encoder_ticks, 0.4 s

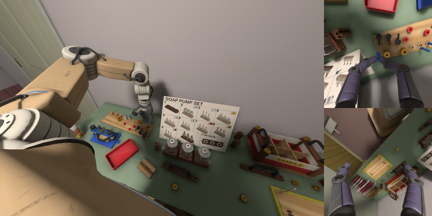R joints 157 46 -124 129 -78 44 104, 282 -314 356, 0 0 -100, 50 87 0, 126, tips 0 -74 146, 0 74 147. L joints 103 53 -115 102 -73 3 49, 379 385 124, 1 1 -100, -4 100 0, 1, tips 0 9 145, 0 -9 146. Torso joints 465. Base. Head 38 42. Camera 90 52 622, 59 45 -67, 61 -79 0
3840,2570,640,3512,1157,2545,3229,126,0,-74,146,0,74,147,3224,2656,737,3206,1217,2082,2611,1,0,9,145,0,-9,146,465,0,0,2048,2475,2527

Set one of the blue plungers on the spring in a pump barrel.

3840,2571,640,3513,1158,2545,3230,126,0,-74,146,0,74,147,3268,2494,736,3286,1232,2123,2586,0,0,-9,136,0,20,130,465,0,0,2048,2476,2527
